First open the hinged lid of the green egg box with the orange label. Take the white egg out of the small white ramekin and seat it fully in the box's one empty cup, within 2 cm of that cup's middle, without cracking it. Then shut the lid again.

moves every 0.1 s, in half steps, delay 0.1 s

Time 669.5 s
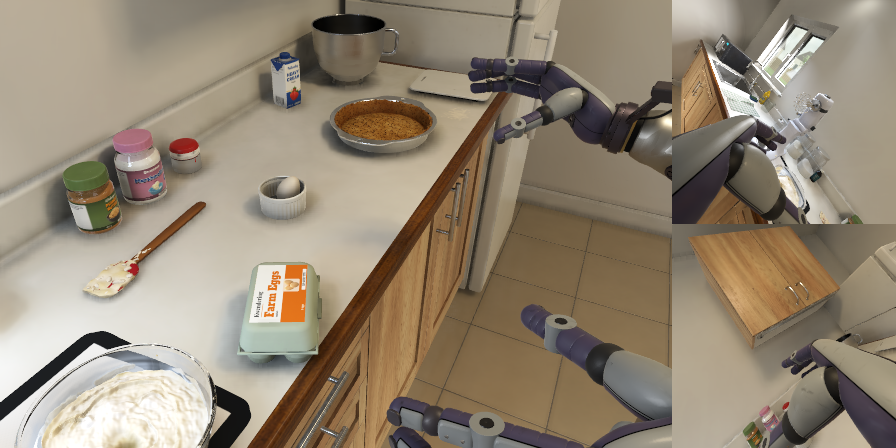C535 R550572420401514495491467594106t516488636i528615637m506616638r482616634 L522567303435522573574499567106t517512636i528385637m506384638r482384634

hold
Rm500498500
Rm500480500r501490502
Rm500458495r504459498
Rm500435476r506431479
Rm500440461r505430459
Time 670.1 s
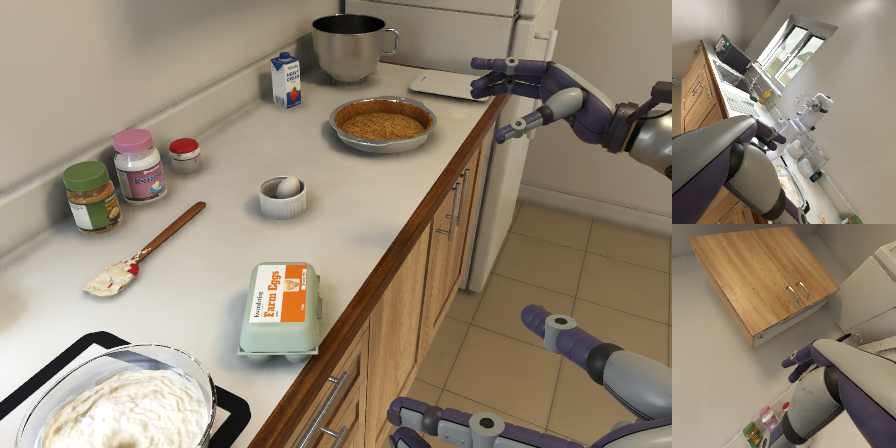C535 R550572420401514495491467594096t516488636i528615637m506587637r485591636 L522567303435522573574499567106t517512636i528385637m506384638r482384634

Rr503457463
Rr501481473
Rr500494487
Ri500499500m500499498r500497492
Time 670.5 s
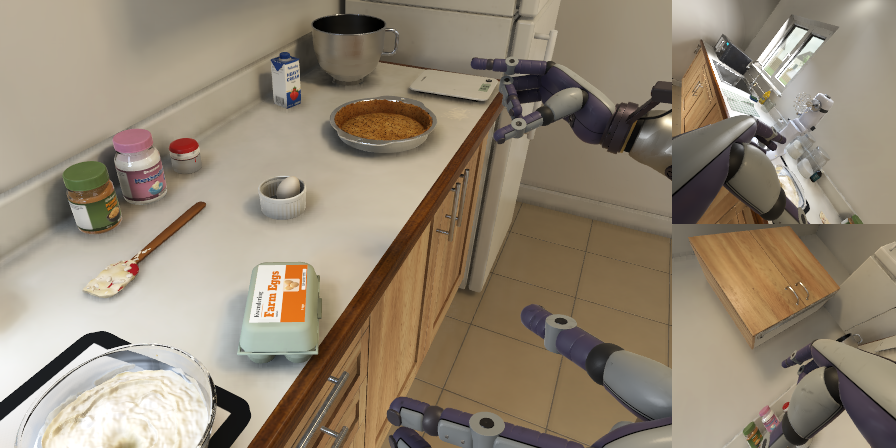C535 R550572420401514495491467594072t517488636i528615637m505537600r489533594 L522567303435522573574499567106t517512636i528385637m506384638r482384634

R491506497502498499500t500503501i500496501
R476514490504498499500t500508502i499491502m500498496r500498495
R463520484511492498500t500502501i500499501m500499500r500500499
R453522481517486493500i500501500m500500501
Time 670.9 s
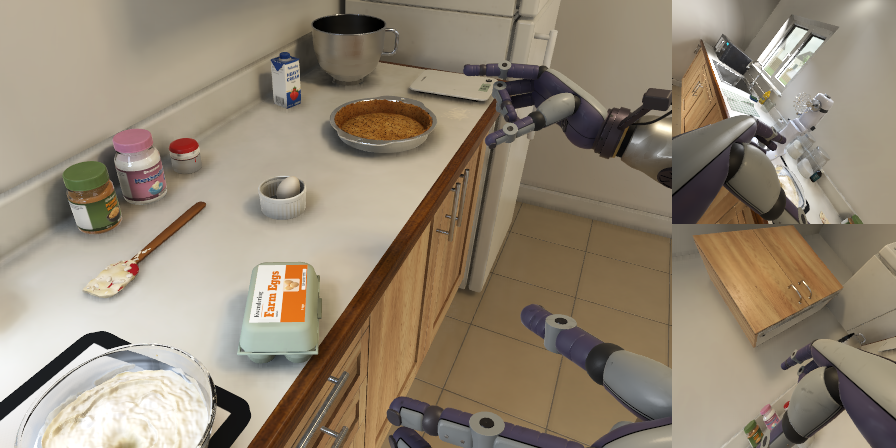C535 R547574418401515494489465593064t517492637i528609639m506536597r489530587 L522567303435522573574499567106t517512636i528385637m506384638r482384634

R450518481525482490500t500498499i500503499m500501502r500501502
R455512480528480491500t500501500r500500501
R458510480528480491500t500504501i500498501
R459512479528478491500t500501500i500499500
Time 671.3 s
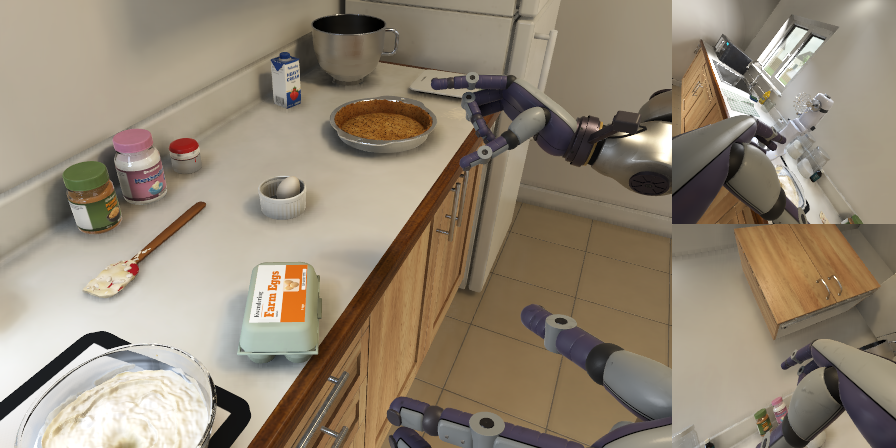C535 R537577414404524484474450583066t517492637i528611638m505536599r489531588 L522567303435522573574499567106t517512636i528385637m505384638r482384634

R460512481528478491500t500503501i500497501
R461512478528480491500t500507501i500493501m500499497r500499497
R461512478528480491500t500501500i500498500m500500499r500500501
R461514478528480491500t500508501i500495501m500499498r500500499
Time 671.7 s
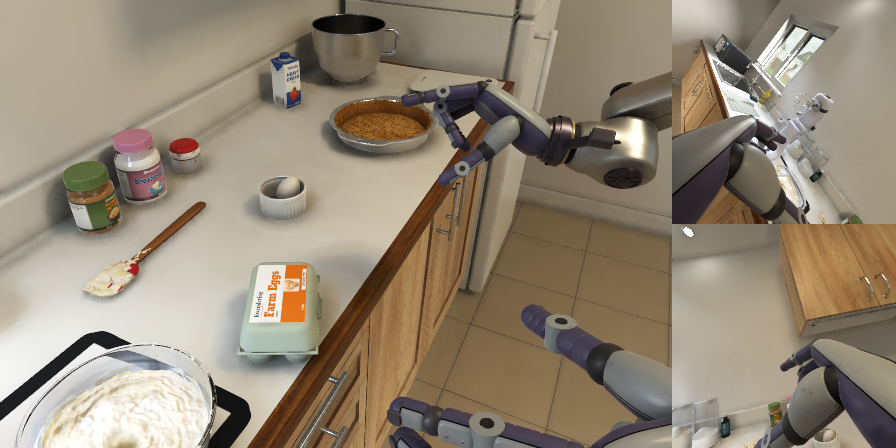C535 R528581408409534476459436565058t517497638i527606640m505536597r489530587 L522567303435522573574499567106t517512636i528385637m506384638r482384634

R463516477528480491500t499498499i500503499m500501502r500501502
R464516476528480491500t500503500i500498500m500500501r500501500
R461518475528478488500t500510501i499490501m500499497r500499496
R463520474528478488500t500499499i500499499m500500501r500500501
